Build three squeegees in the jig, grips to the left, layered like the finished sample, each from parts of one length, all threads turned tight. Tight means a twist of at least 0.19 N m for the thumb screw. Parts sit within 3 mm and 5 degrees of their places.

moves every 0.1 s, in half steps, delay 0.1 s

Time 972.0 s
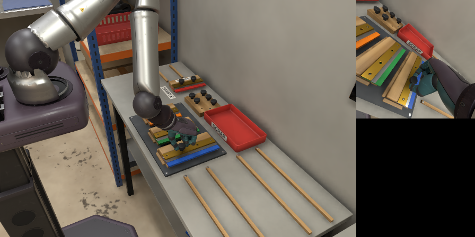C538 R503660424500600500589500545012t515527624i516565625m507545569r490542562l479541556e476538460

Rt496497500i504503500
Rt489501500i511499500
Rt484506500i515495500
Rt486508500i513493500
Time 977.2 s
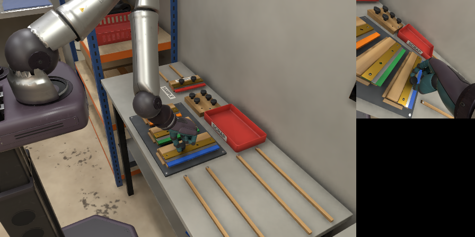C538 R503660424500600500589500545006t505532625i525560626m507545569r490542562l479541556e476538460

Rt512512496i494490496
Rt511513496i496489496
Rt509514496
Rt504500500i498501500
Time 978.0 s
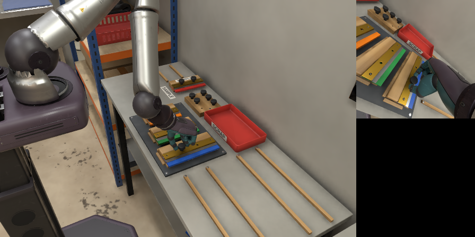C538 R503660424500600500589500545016t517526624i515568625m507545569r490542562l479541556e476538460

Rt484504500i514495500
Rt485508500i514493500
Rt493509500i507492499
Rt503511499i499490498
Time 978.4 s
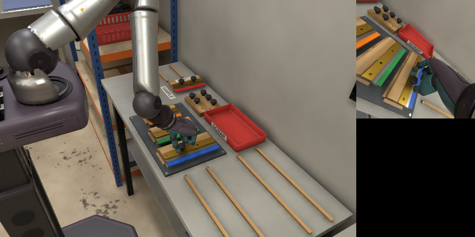C538 R503660424500600500589500545010t500529625i530563626m507545569r490542562l479541556e476538460

Rt509513499i493487497
Rt512508500
Ri495492498
Rt511508499i495492497
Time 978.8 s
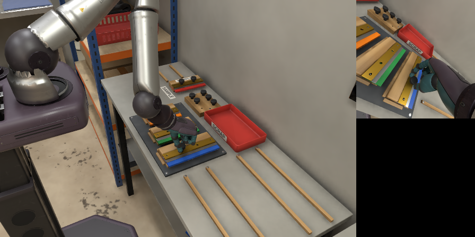C538 R503660424500600500589500545002t502534625i528558625m507545569r490542562l479541556e476538460

Rt511508498i494492496
Rt512509497i493492496
Rt513509497i493491496
Rt513511496i494490496
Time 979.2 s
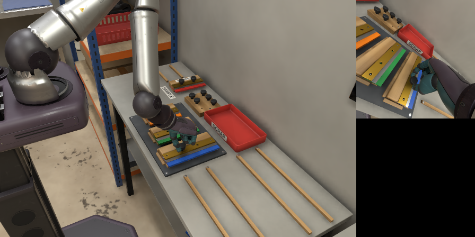C538 R503660424500600500589500545007t506531625i523561626m507545569r490542562l479541556e476538460

Rt512512496i496489496
Rt510514496i498488496
Rt504500500i497501500
Rt503498500i498503500
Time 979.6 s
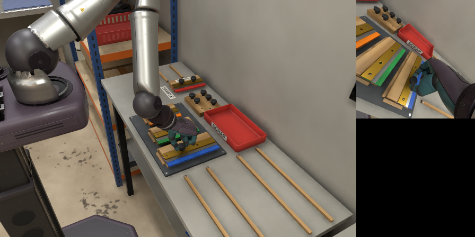C538 R503660424500600500589500545011t515529625i516563625m507545569r490542562l479541556e476538460

Rt502496500i499505500
Rt500497500i501504500
Rt493498500i507502500
Rt486503500i513497500
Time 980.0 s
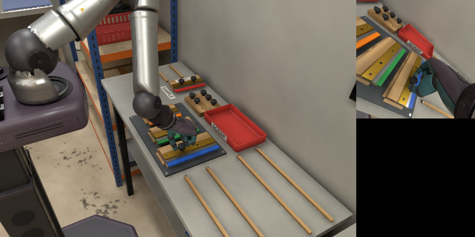C538 R503660424500600500589500545017t516525625i516568626m507545569r490542562l479541556e476538460

Rt484507500i515493500
Rt489509499i510492499
Rt498510499i501491499
Rt507512499i495488498
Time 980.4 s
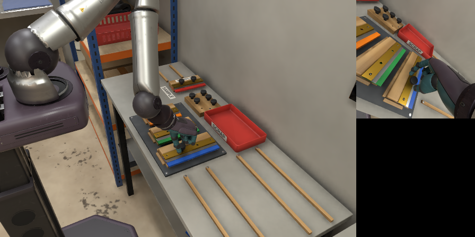C538 R503660424500600500589500545007t499532625i531561625m507545569r490542562l479541556e476538460

Rt510512499i493487497
Rt511508499i495491497
Rt511507499i494492497
Rt512507498
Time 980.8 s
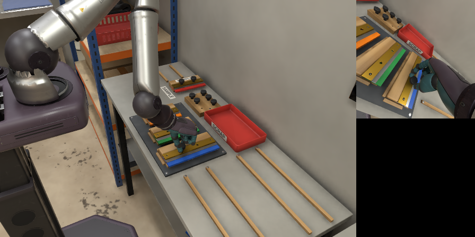C538 R503660424500600500589500545002t502534624i528557625m507545569r490542562l479541556e476538460

Rt512508498i493492496
Rt512509497i493492496
Rt512511497i493491496
Rt512512496i495490496
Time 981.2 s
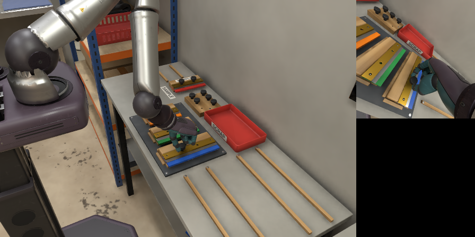C538 R503660424500600500589500545008t507530625i522562626m507545569r490542562l479541556e476538460

Rt511513496i497489496
hold
Rt504499500i498502500
Rt502496500i498504500
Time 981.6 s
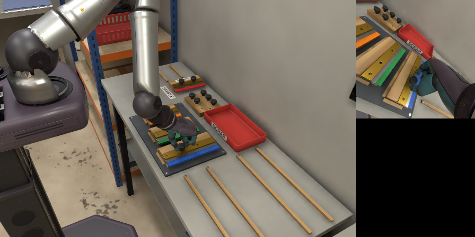C538 R503660424500600500589500545011t515529625i516564626m507545569r490542562l479541556e476538460

Rt501496500i499505500
Rt496497500i504503500
Rt489501500i511499500
Rt484505500i515494500
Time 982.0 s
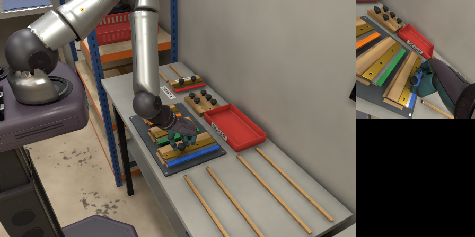C538 R503660424500600500589500545017t514525625i517568626m507545569r490542562l479541556e476538460

Rt486508500i513493500
Rt495509499i505492499
Rt504512499i497489498
Rt510513498i493487496
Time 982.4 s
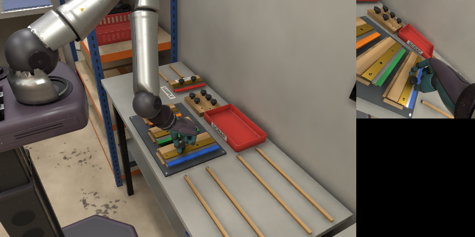C538 R503660424500600500589500545005t500533625i531560625m507545569r490542562l479541556e476538460

Rt511508499i494491497
hold
Rt511507499i494492497
Rt512508498
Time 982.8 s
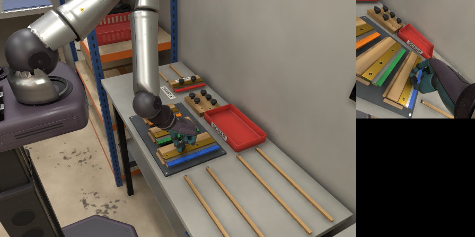C538 R503660424500600500589500545003t503534624i528558625m507545569r490542562l479541556e476538460

Rt512509497i493492496
Rt513510497i494491496
Rt513511497i494490496
Ri495489496
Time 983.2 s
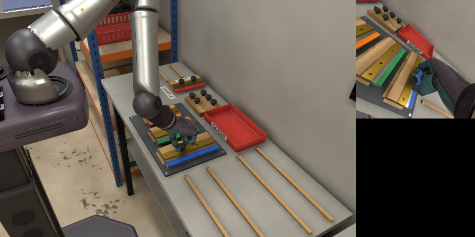C538 R503660424500600500589500545009t508530625i521562626m507545569r490542562l479541556e476538460

Rt510514496
Rt505500499i497501500
Rt503497499i499504500
Rt501496499i499505500
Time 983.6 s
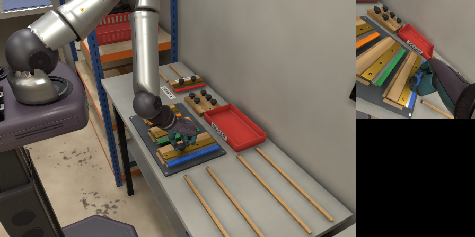C538 R503660424500600500589500545012t515528625i515565626m507545569r490542562l479541556e476538460

Rt498497500i502503500
Rt491499500i508501500
Rt485504500i513496500
Rt484507500i514493500
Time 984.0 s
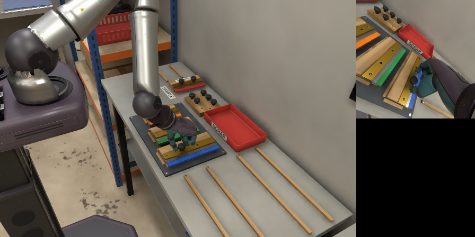C538 R503660424500600500589500545017t511525624i520568626m507545569r490542562l479541556e476538460

Rt491509500i508492499
Rt501510500i501490499
Rt508513499i494488497
Rt510512499i493488497
